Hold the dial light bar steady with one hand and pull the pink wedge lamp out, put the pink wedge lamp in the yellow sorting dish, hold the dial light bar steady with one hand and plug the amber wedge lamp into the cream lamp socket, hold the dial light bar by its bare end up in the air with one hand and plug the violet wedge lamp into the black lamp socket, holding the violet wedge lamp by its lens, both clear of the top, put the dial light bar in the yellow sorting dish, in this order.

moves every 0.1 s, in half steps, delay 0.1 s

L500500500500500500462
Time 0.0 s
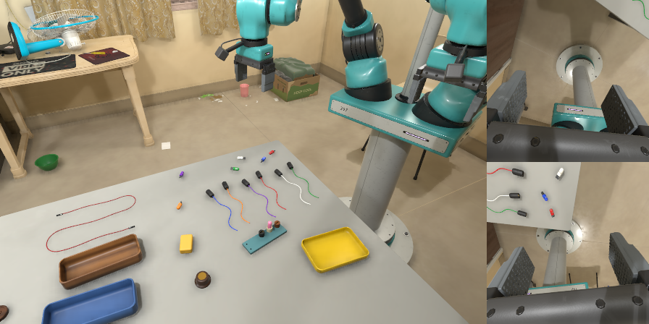C537 R506586455500600501432500573094 L597571386500600500432500574094

L494502498
L485506496499500502500
L470512493497502503500
L452518488497502503500
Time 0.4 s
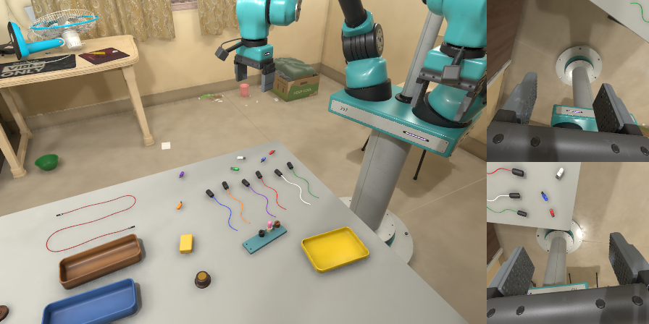C537 R506586455500600501432500573094 L595572385499600500433500574066

L435526481496502505500
L420534477495502506500
L409540475494504508500
L403544473494504508500
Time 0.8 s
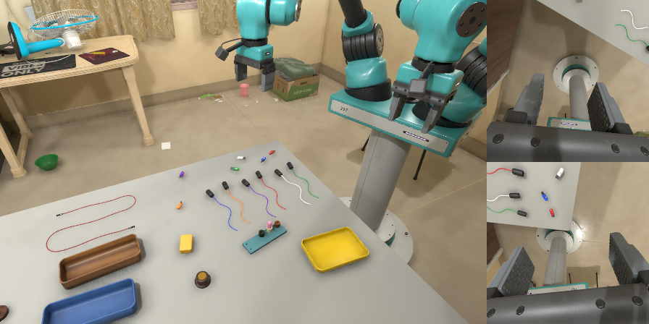C537 R506586455500600501432500573094 L579578381496600497434500575056

L405546472494504508500
L403550473494504508500
L404552474494502508500
L405554472495502509500
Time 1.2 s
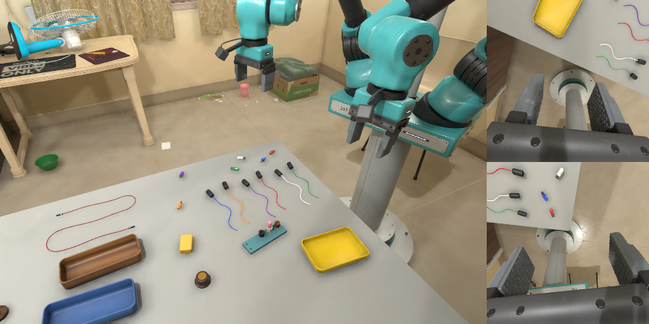C537 R506586455500600501432500573094 L558589375491599492436500577056

L408558472495504509500
L411560475494504508500
L411562475494504508500
L411564475494502508500
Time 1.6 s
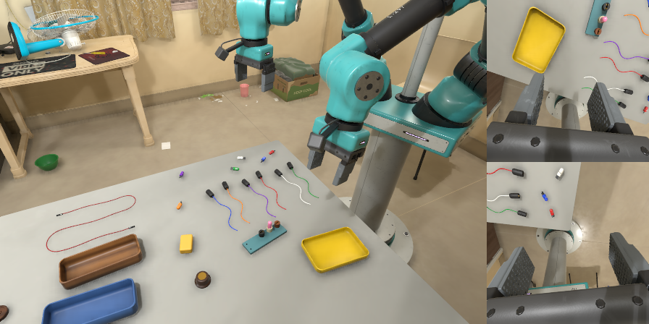C537 R506586455500600501432500573094 L538602369485598489438499579056

L414566475494502508500
L414568475494504508500
L417568474494504508500
L422566478494502508500
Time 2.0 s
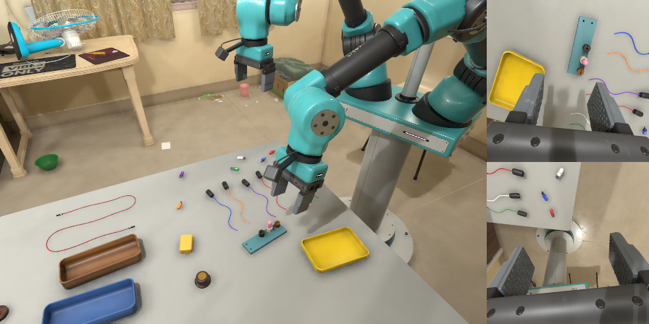C537 R506586455500600501432500573094 L519616363480597485440500580056

L433558480495502506500
L443548483496502505500
L458536488496502505500
L472524492
